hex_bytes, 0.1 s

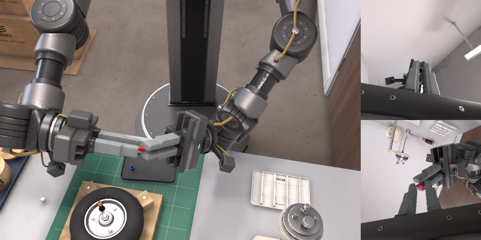R -89 524 357, 98 19 -10, -1 50 87, 17. L -58 529 355, -68 -49 -55, 21 -85 49, 8. Camera 1554, -1 78 62, 100 1 0

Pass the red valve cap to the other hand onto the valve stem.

800800807800800800D7E800800800800800800F33
